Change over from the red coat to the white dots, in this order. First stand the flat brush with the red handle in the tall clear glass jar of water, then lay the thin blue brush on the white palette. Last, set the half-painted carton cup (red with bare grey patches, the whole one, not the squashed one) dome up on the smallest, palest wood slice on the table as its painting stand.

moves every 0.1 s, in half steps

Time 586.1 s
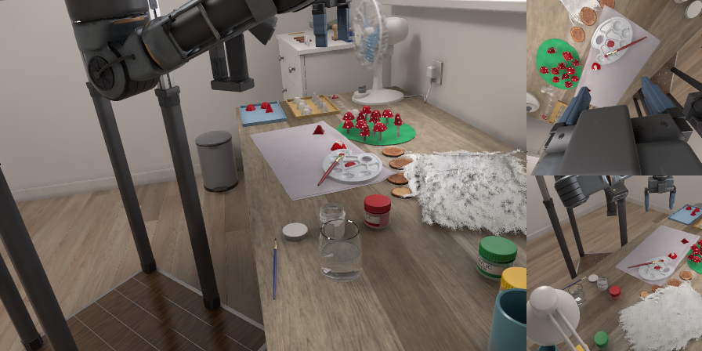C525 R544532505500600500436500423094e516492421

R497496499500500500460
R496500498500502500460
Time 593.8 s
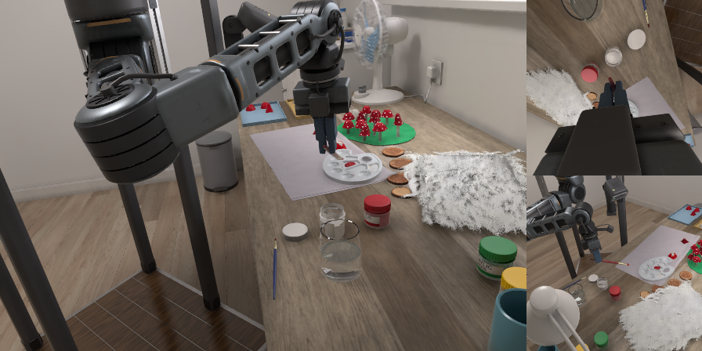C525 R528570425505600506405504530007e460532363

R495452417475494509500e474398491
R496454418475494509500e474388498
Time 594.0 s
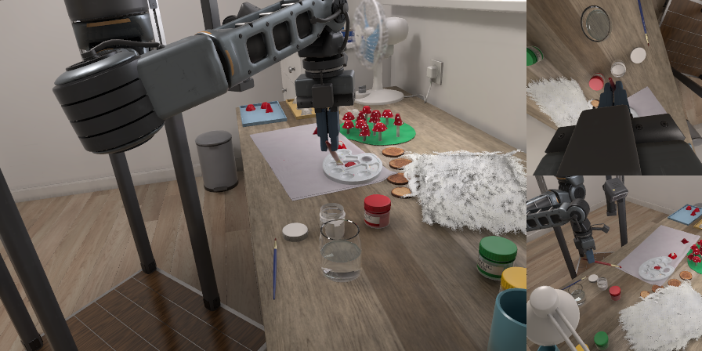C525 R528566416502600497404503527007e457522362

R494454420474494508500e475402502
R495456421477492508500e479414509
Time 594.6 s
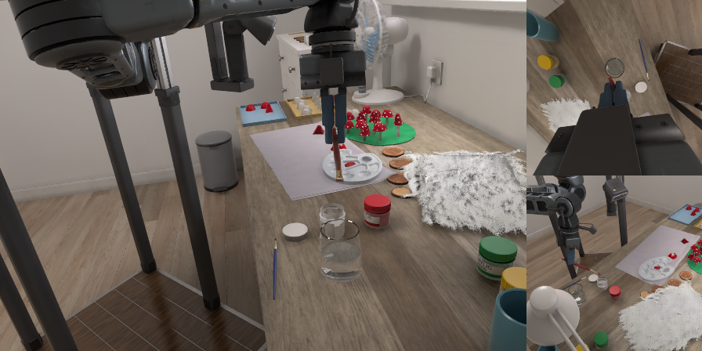C525 R527555396496597477402501521007e451498364

R498488482
R497494492
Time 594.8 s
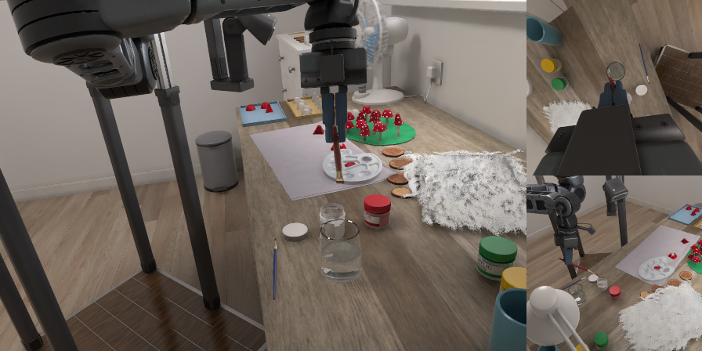C525 R527554393496597474402501520007e451496364

hold
hold
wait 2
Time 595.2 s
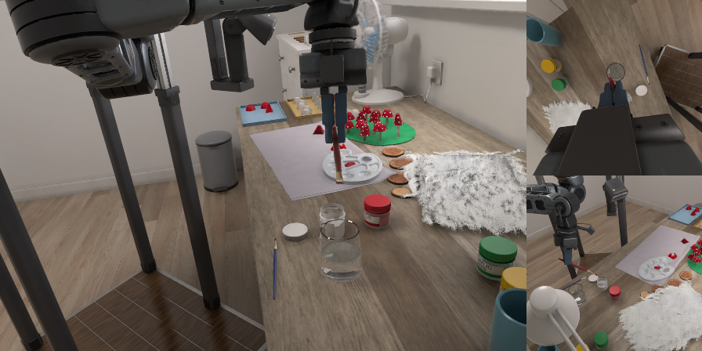C525 R527554393496597474402501520007e450497364

R497494492497500502500
R494492480494500502500
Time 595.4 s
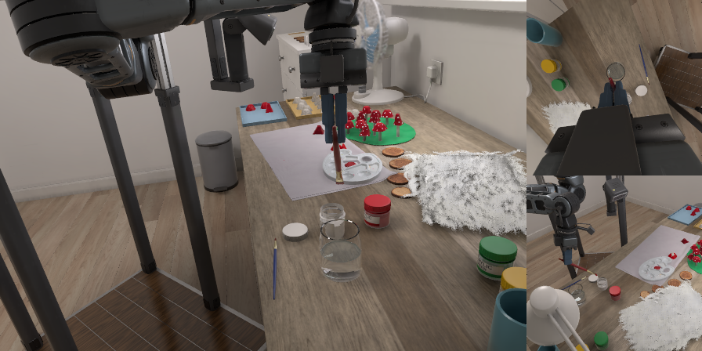C525 R527554393496597474402501520007e450496364

R492488462488500503500
R489484447483500504500
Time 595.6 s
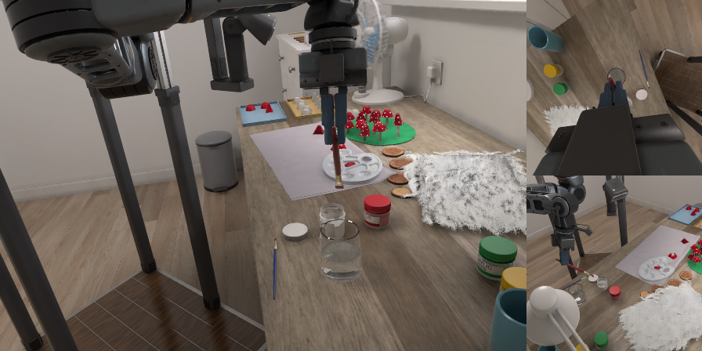C525 R526554390495596471402501520007e449495364

R488484438479500504500
R485488435479500504500
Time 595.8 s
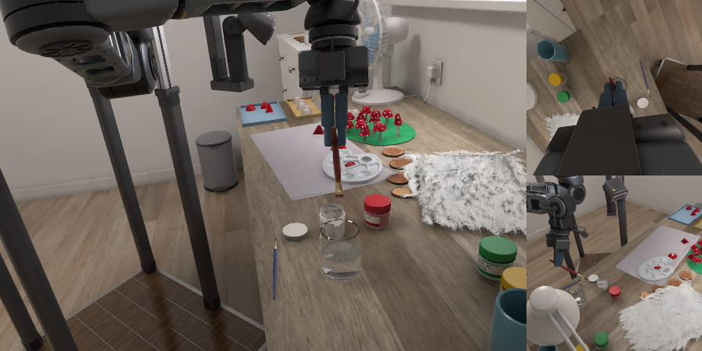C525 R525552382493593463402500520007e448494365

R490504449482500502500e489488502
R493522468487500502500
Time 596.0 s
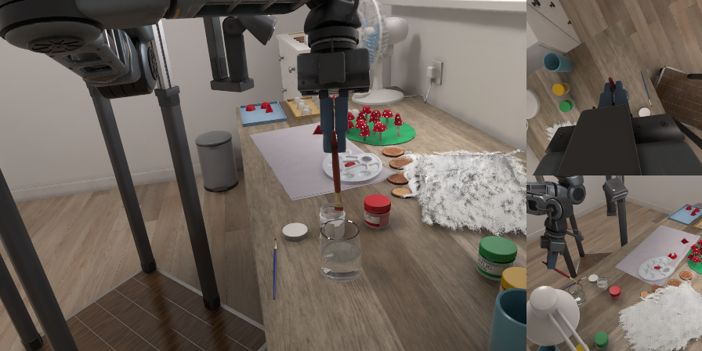C525 R524552376491590457402500520007e446492365

R498542489491500501500
R499558506
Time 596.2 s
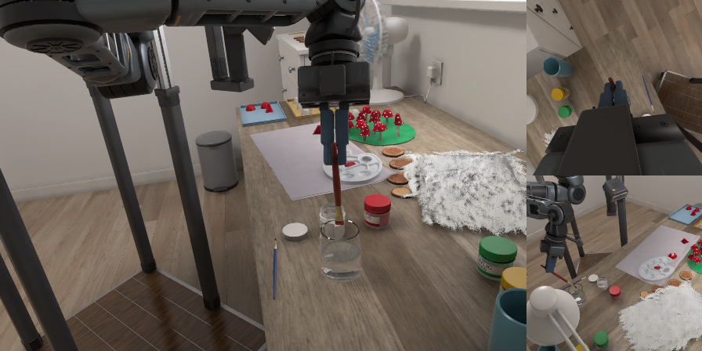C525 R524557374491588454402500520007e447494364

R502562513
R500562514e518532495
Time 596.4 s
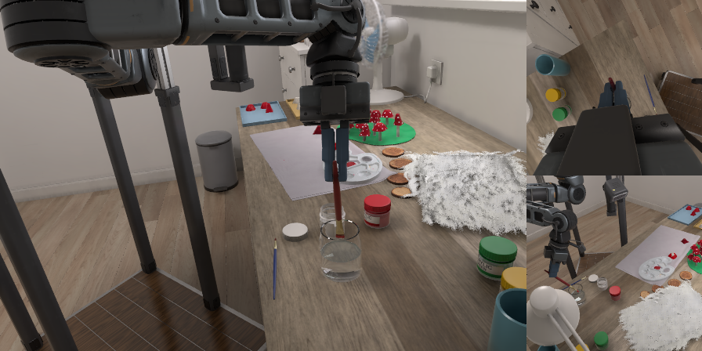C525 R524564375491588454402500520007e449498364

R500554514
R502544513
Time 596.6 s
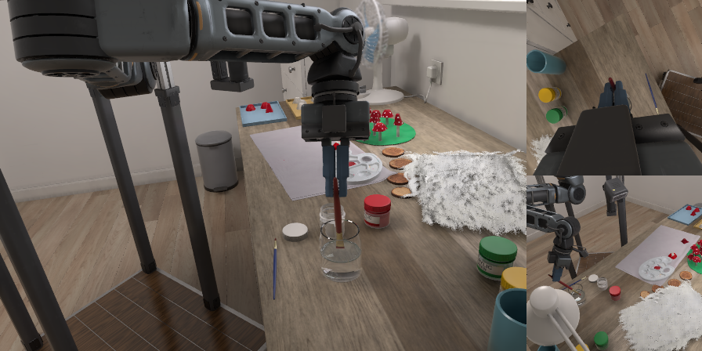C525 R524570377491588454402500520007e450501363

R501532512
R499524510
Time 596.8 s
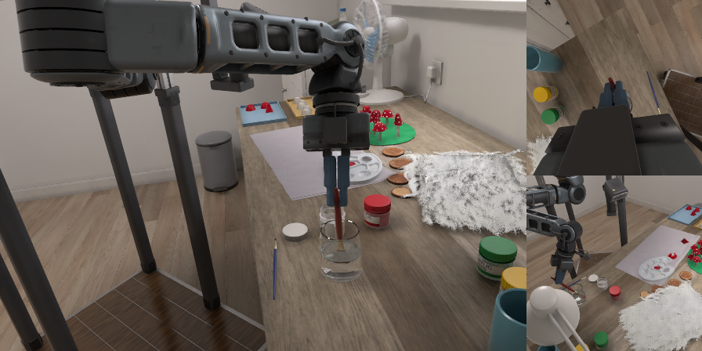C525 R524574378491588454402500520007e452504363

R499514506
R499508506500500500527
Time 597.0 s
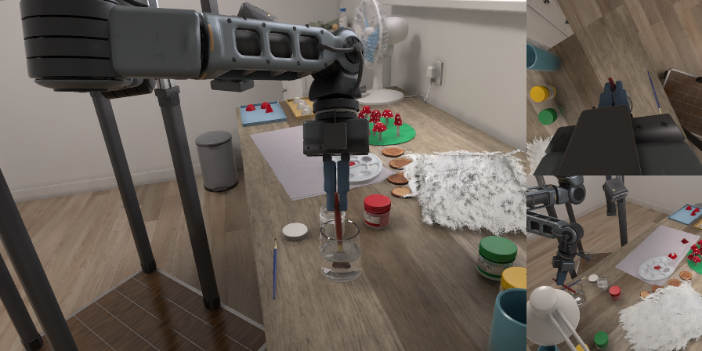C525 R524576378491588454402500520007e452505363

R499502503
hold
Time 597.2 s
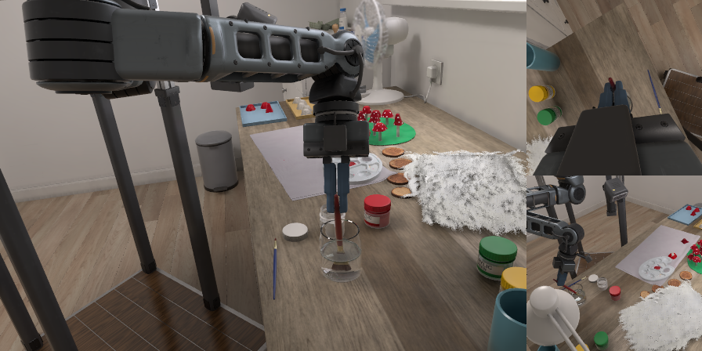C525 R524577379491588454402500520007e453506363

hold
hold
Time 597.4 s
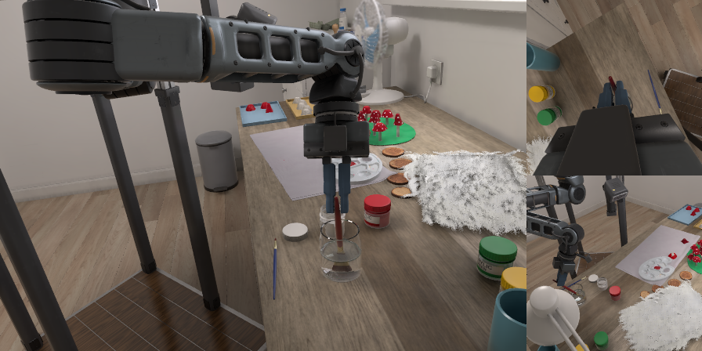C525 R524577378491588454402500520014e453506363

hold
hold
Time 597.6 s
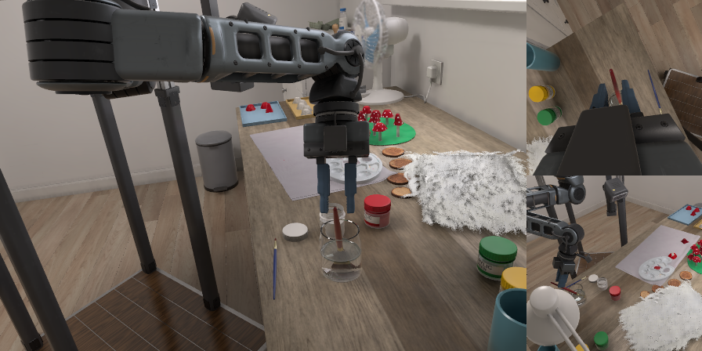C525 R524577379491588454402500520032e453506363

hold
hold
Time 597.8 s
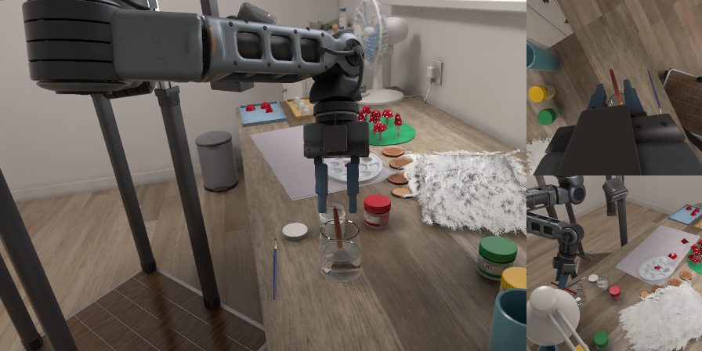C525 R524577379491588454402500520034e452506363

hold
R499488506
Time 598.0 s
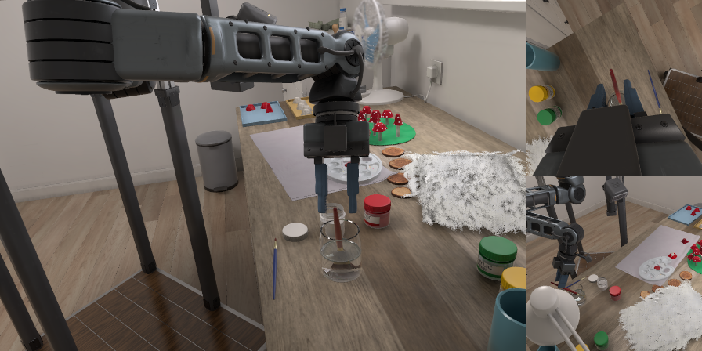C525 R524577378491588454402500520034e452506363

R501478512
R498468523503500501500
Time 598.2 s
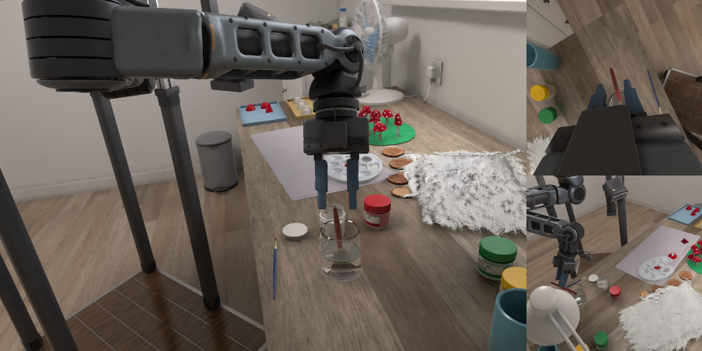C525 R524575379491588454402500520034e453505363

R493468529504498499500
R481484537511496498500e483494497
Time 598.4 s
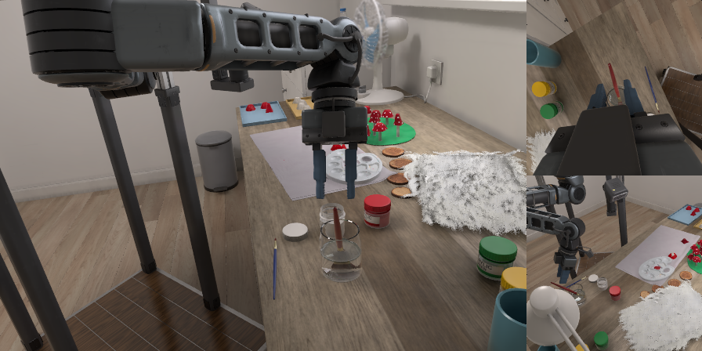C525 R524572382491589455402500520034e453503363

R466512539518494498500e466514489
R452544539525492498500e446540481
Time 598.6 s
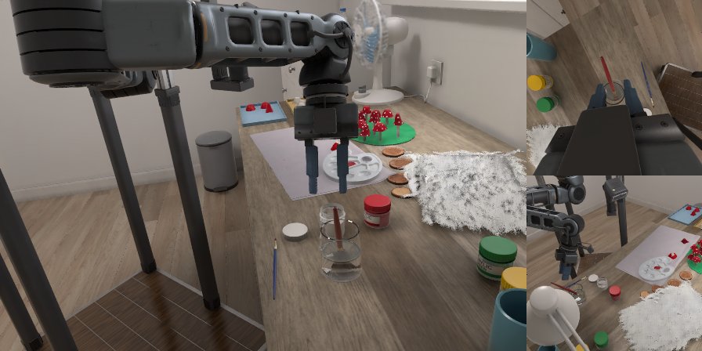C525 R521573386493592461402500518034e449504362

R439570541532490498500e430562477
R433582540534488497500
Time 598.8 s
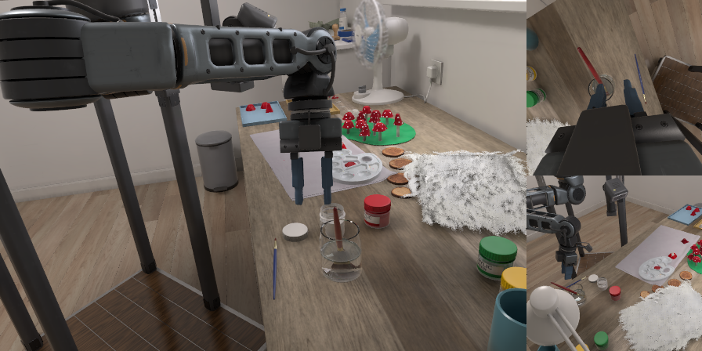C525 R515581391495596471401499514034e442510360

R436582538533488495500
R439580538531490496500
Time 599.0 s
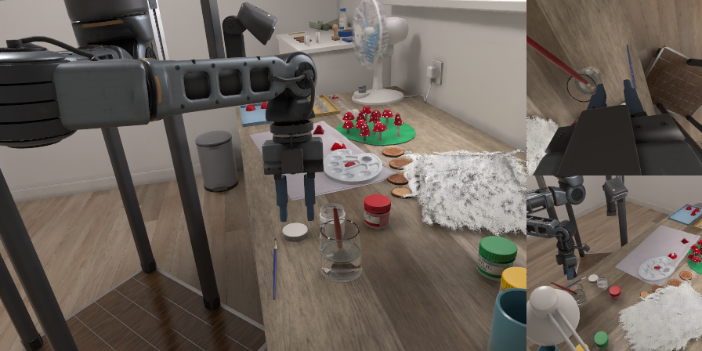C525 R508590395498598483400499509034e433519358

R446572534529492497500e425570500
R457556526522494497500
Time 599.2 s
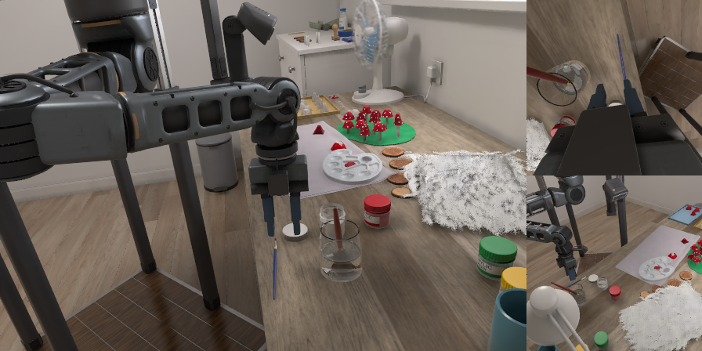C525 R502598398499600493400499506034e425527358

R472536519513494498500
R483520511507496500500
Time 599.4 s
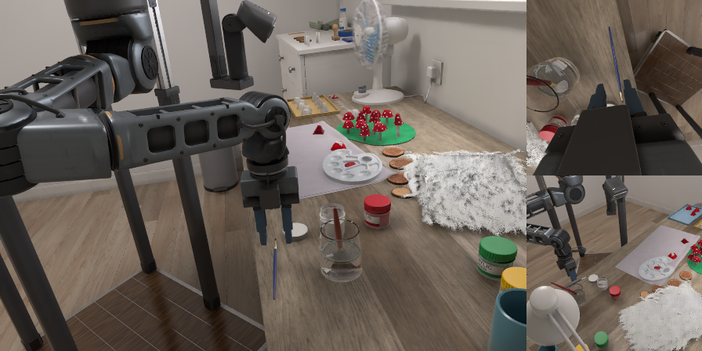C525 R499602400500600498400500504034e420531358

R492506506
R497500502
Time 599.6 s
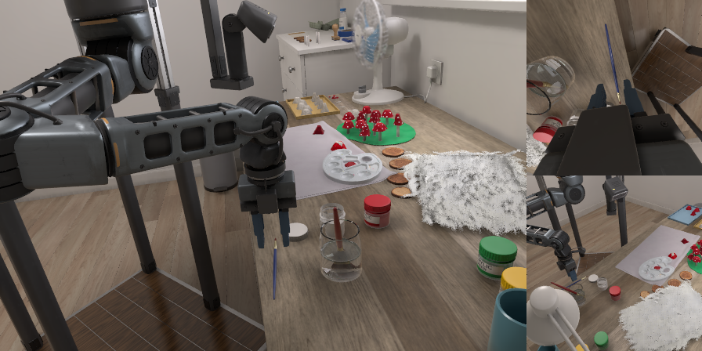C525 R498604401500600500400500503034e419532358

hold
hold
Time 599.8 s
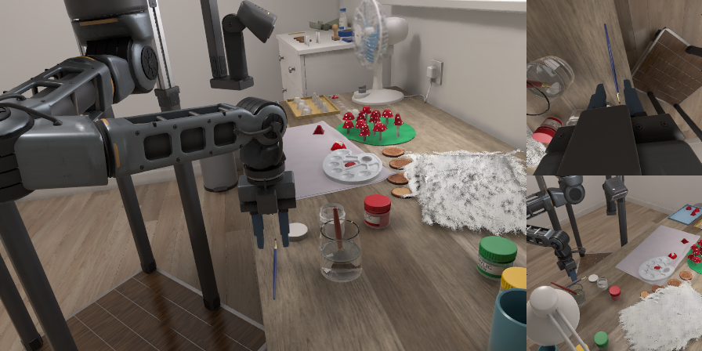C525 R498604401500600500400500503034e419532358

hold
R498506501500502500500
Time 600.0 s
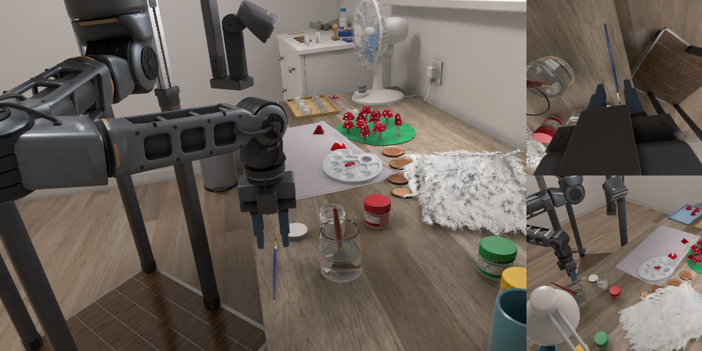C525 R498604401500600500400500503034e419532358

R498518501
R497532499
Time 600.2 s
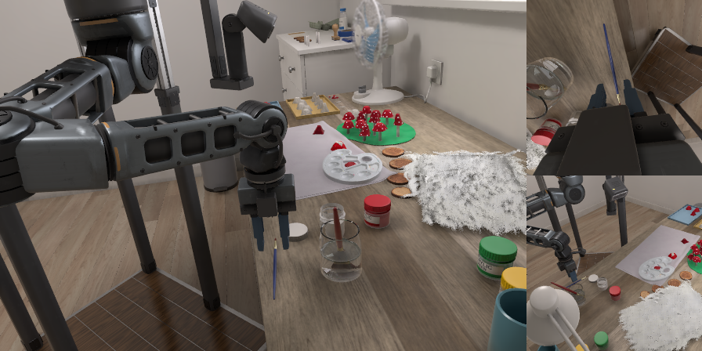C525 R498606401499600500400499504034e419534359

R499540498499502498500
R499538498
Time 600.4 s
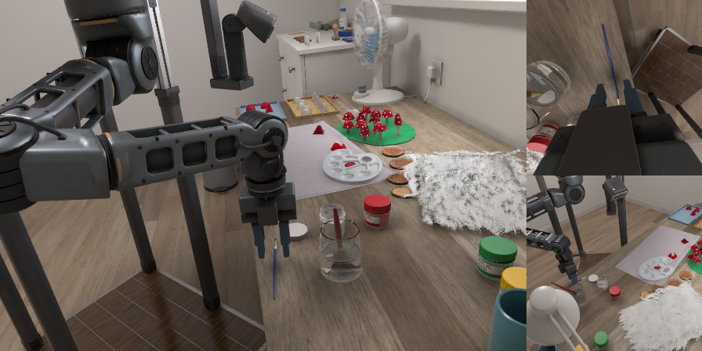C525 R497611400500600500400500505034e419537359

R498530501e498520501
R498518501e502506499
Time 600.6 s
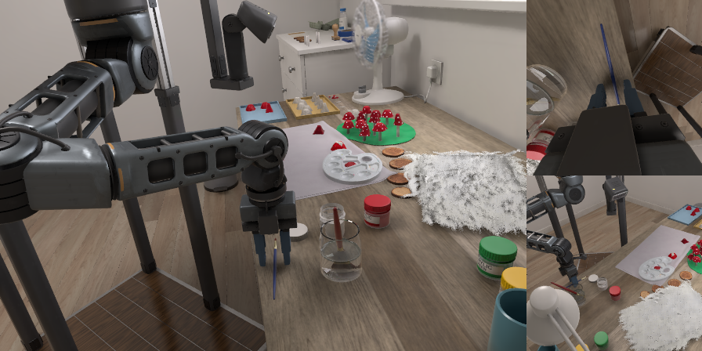C525 R497614400500600500400500505034e419539359

R500508500
hold
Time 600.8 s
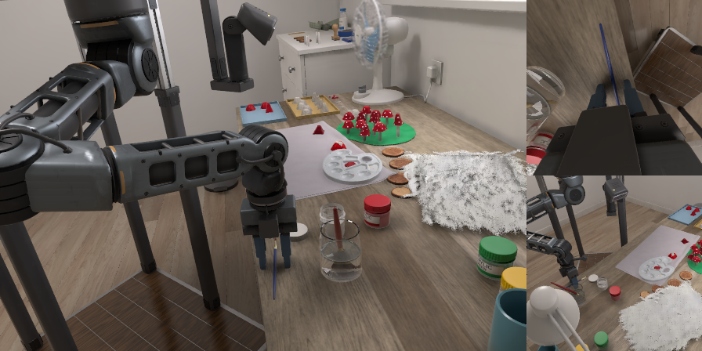C525 R497615400500600500400500505034e419539359

hold
R498500501502500499466
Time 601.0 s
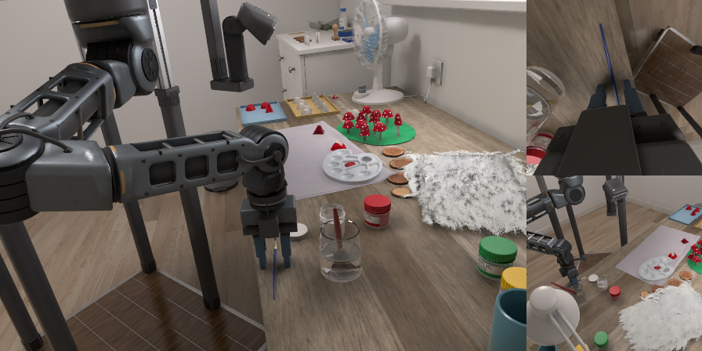C525 R497615400500600500400500505034e419539359

hold
hold
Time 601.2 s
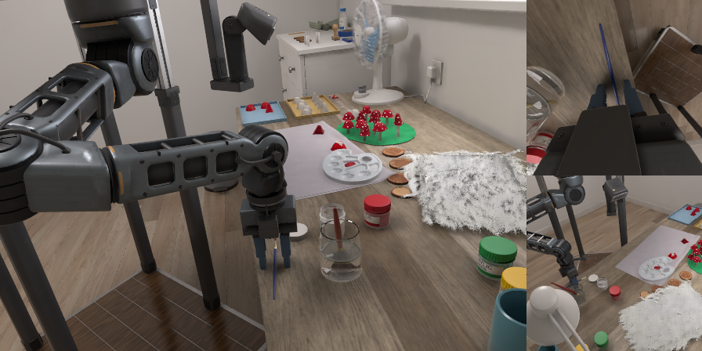C525 R497615400500600501400500505034e418540359

hold
hold
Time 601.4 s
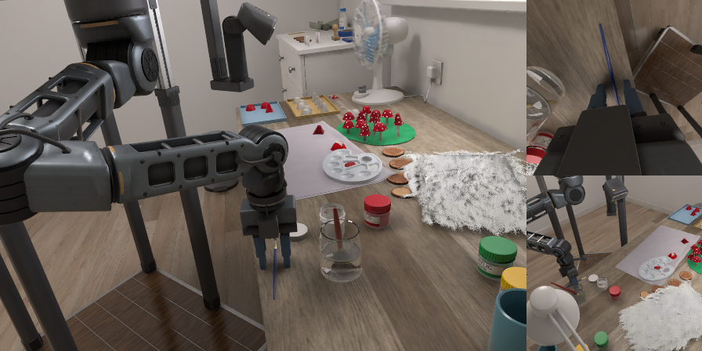C525 R497615400500600500400500505034e419539359

R501500502
hold
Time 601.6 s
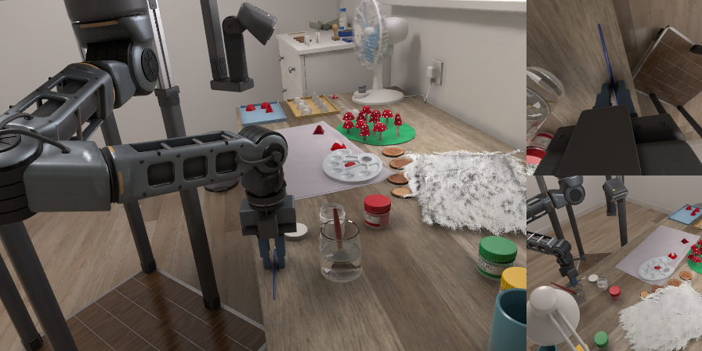C525 R497615400500600500400500505017e418539359

hold
hold
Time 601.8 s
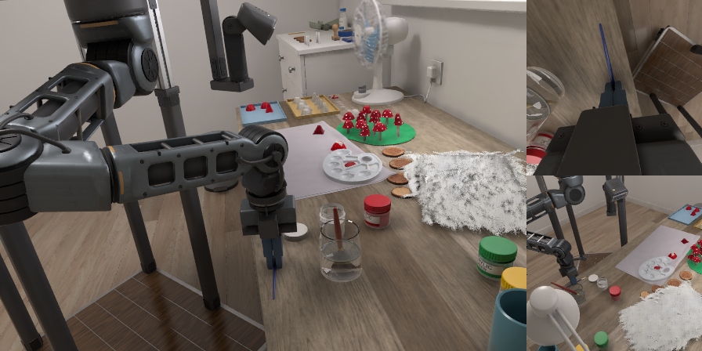C525 R497615400500600500400500505005e419540359

hold
hold
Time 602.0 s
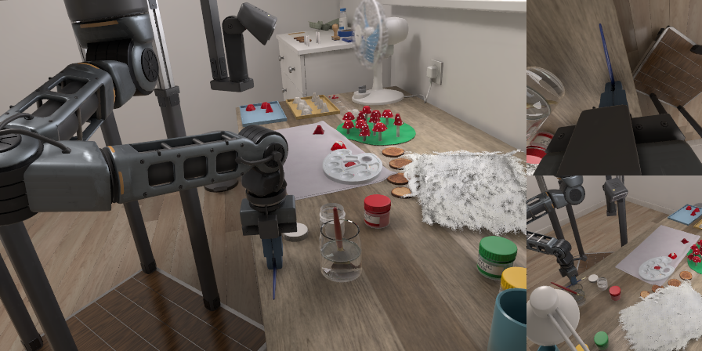C525 R497615400500600500400500505005e419540359

hold
R499490503
